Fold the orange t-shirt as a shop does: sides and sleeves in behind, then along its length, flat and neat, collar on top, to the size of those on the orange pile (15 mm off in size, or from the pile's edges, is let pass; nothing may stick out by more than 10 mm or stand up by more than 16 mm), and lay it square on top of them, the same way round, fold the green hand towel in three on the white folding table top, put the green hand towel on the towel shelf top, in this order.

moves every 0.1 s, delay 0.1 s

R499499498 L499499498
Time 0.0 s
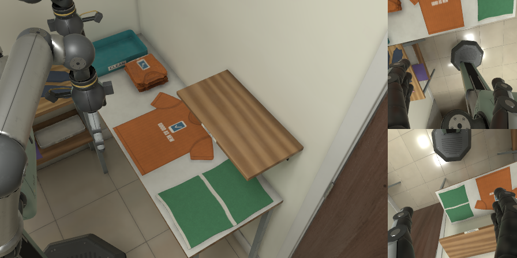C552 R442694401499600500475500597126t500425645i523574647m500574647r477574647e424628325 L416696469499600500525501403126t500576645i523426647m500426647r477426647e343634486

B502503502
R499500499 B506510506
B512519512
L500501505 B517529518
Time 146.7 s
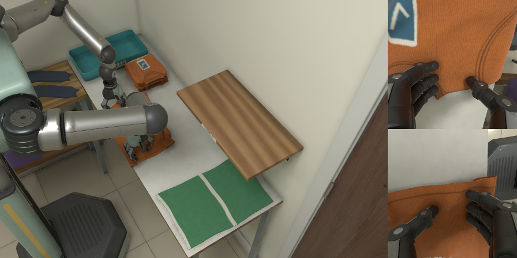C552 R447843483500600500411500454044t500469645i523530646m500530646r477530646e472725430 L414842546500600500411500454044t500532645i523470646m500470646r477470646e367725583

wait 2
R501502500t500503500i500497500m500497500r500497500 L501502500t500497500i500503500m500503500r500503500
R503502501t500505500i500495500m500496500r500495500 L503502501t500495500i500505500m500505500r500505500
R505502502t500505500m500496500 L504501502
R505502502t500504500i500495500m500496500r500496500 L504502502t500495500i500505500m500505500r500504500
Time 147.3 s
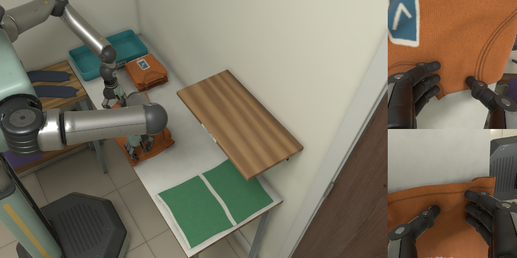C552 R448843483500600500411500454038t500472645i523527646m500528646r477527646e472725430 L415842547500600500411500454039t500530645i523474646m500474646r477474646e368726583

R504502502t500504500i500495500m500496500r500496500 L504502502t500495500i500504500m500504500r500504500
R503502501t500503500m500496500r500496500 L503501502t500495500i500504500m500504500r500504500
R503502501t500503501i500496500m500496500r500496500 L503502501t500495500i500504500m500504500r500504500
R503501501t500503501i500496500m500496500r500496500 L503502501t500495500i500504500m500504500
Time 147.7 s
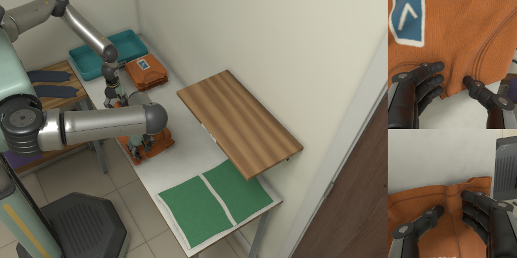C552 R449843484500600500411500454028t500478644i523522646m500524646r477523646e472725430 L416842548500600500411500454030t500526645i523479646m500479646r477479646e368726583

R503501501t500502501i500496500m500496500r500496500 L503501501i500504501m500504501r500503501
R503502502t500503501i500496500m500496500r500496500 L503502502t500496500i500504501m500504501r500503501
R503502502t500503501i500496500m500496500r500496500 L503502501t500496500i500504500m500504500r500503500
R503502501t500502501i500496500m500496500r500496500 L502502501t500496500i500504500m500505500r500504500
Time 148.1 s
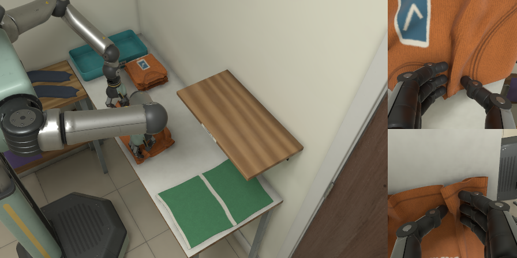C552 R451844485500600500411500454017t500484644i523518646m500519646r477518646e472724430 L418842549500600500411500454019t500522645i523485646m500485646r477484646e369726582

Rt500502501i500496500m500496500r500496500 L502502501t500496500i500504500m500504500
R501501500t500502501i500495500m500496500r500496500 Lt500496500i500504500m500504500r500503500
R501502500t500502501m500496500r500496500 L501501500t500496500i500504500m500504500r500503500
Rt500503501i500495500m500495500r500496500 Lt500496501i500504501m500504501r500503501
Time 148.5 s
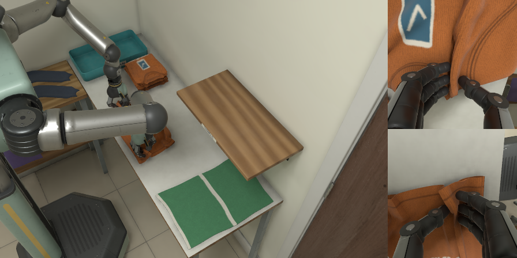C552 R452843485500600500411500454010t500488644i523514647m500515647r477514646e472724430 L419842549500600500411500454011t500518644i523490646m500490646r477488646e369726582

Rt500503501i500495500m500495500r500495500 Lt500496500i500504500m500504500
R499501499t500503501i500495500m500495500r500495500 L499502499t500496500i500505500m500505500r500504500
R499502499t500504501i500494500m500494500r500495500 Lt500495500i500505500m500506500r500505500
Rt500505500i500494500m500494500r500495500 Lt500495500i500505500
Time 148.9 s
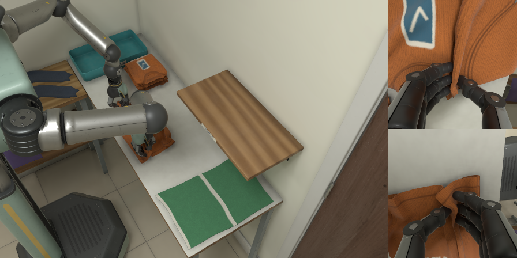C552 R452843485500600500411500454004t500490645i523509647m500512647r477509647e472724430 L419842549500600500411500454003t500514645i523494647m500494647r477492646e370726582

Rt500500499i500494500m500493499r500495500 Lt500500499i500505500m500502499r500505500
Rt500499499i500493499m500491498r500494499 Lr500505500
Rm500497498r500494499 Lr500505500
Rt500505498i500497498m500496498r500498499 Lt500494499i500502499m500504499r500501499
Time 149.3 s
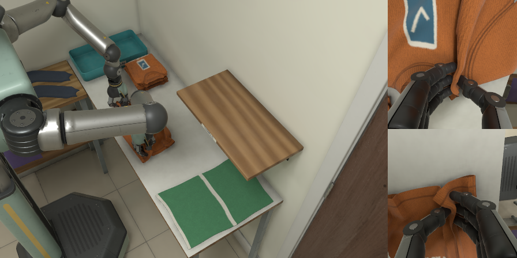C552 R452843485500600500411500454002t500489645i523504647m500509648r477505647e472724430 L419842549500600500411500454003t500515645i523498647m500494647r477497647e370726582

Rt500509497i500497498m500494498r500498499 Lt500490497i500503498m500506498r500501498
Rt500513495i500495497m500492497r500496497 Lt500487495i500505497m500508497r500503497
Lm500508497r500503498
R500497499 L499498500
R501491499 L499493500500499501500
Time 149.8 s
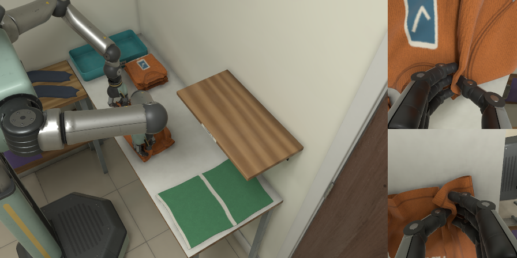C552 R452843485500600500411500454001t500491645i523502646m500510648r477502645e472724430 L419842549500600500411500454002t500514645i523500646m500494647r477499645e370726582

R503484501 L501487500t500489496
R503479501 L502482500
R505476502 L504478502
R507476502 L507476503
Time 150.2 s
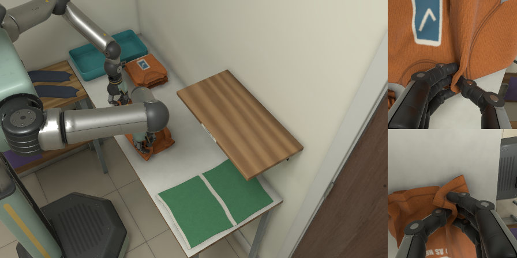C552 R453839486500600500411500454001t500492645i523500645m500510648r477502645e473720429 L420839549499600500412499453002t500513645i523500646m500494648r477500644e369723583

R510476504500500499500 L510474504
R512475506500500497500 L512474506e506484499
R513475507500500496500 L514475507e507484498
R515475508501500495500 L516475508e508486497
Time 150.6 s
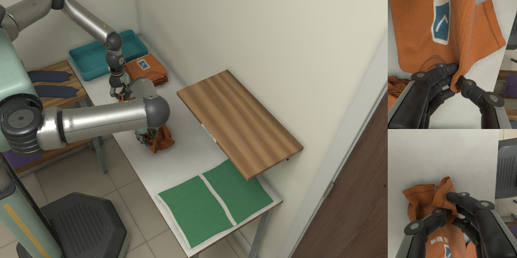C552 R458827488502600500411502454001t500492645i523500645m500511648r477502645e474714428 L424827552500600500412500453002t500513645i523500646m500493648r477500644e369717584

R517477509501500495500 L518477509e508487496
R518479509500500494500 L519479510
R519480510500500493500 L520480510
R520482511501500493500 L521482510
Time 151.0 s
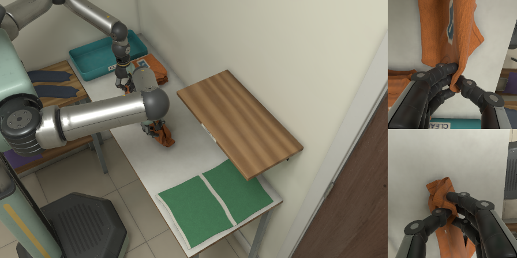C552 R465817492510600501412509454001t500492645i523500645m500511648r477502645e473707430 L432817556499600500412500453002t500513645i523500646m500493648r477500644e372711582

R520485510501500493500e496488510 L520484510
R519487510501500493500 L520487510
R518490510501500493500 L519490510
R518492509501500493500 L518492510
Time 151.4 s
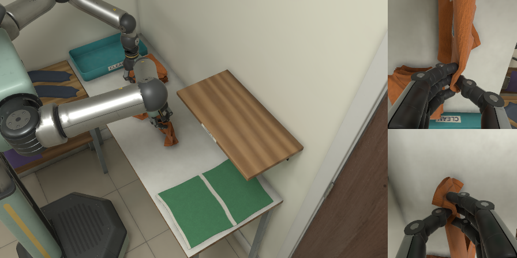C552 R475810497520598502413518454001t500492645i523500645m500511648r477502645e472701433 L441811561499600500411499453002t500513645i523500646m500493648r477500644e377708579

R516494508500500493500 L516493509
R514495507500500494500 L514495507500500499500
R508497504501500496500 L509497505
hold
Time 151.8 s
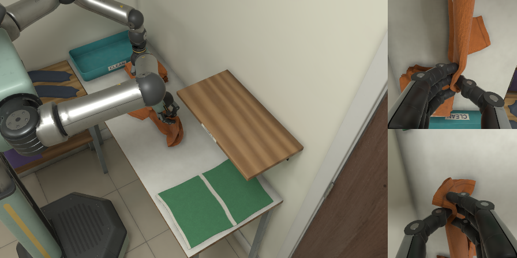C552 R482808501529596502415527454001t500492645i523500645m500510648r477502645e471700437 L449808565499600500412500453002t500513645i523500646m500493648r477500644e382707576

R500499499
hold
hold
hold
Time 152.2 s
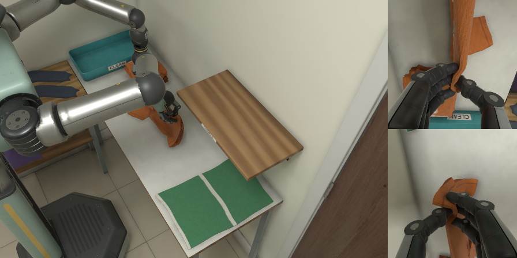C552 R483808502531595503416528454001t500492645i523500645m500510648r477502645e471700437 L450808565500600500411500453002t500513645i523500646m500493648r477500644e382707576

hold
hold
hold
hold
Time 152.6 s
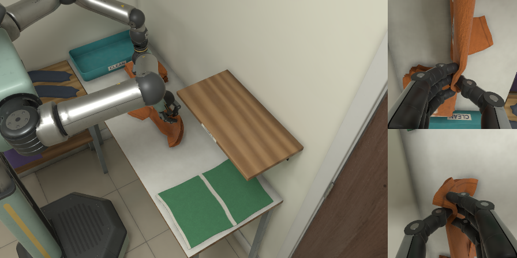C552 R483808502530595503416528454001t500492645i523500645m500510648r477502645e471700437 L450808565500600500412500453002t500513645i523500646m500493648r477500644e382707576

hold
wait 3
R496503496 L496502497501500499500
R492506494501500501500 L492506495501500498500
R489509493502500501500 L489509493502500497500
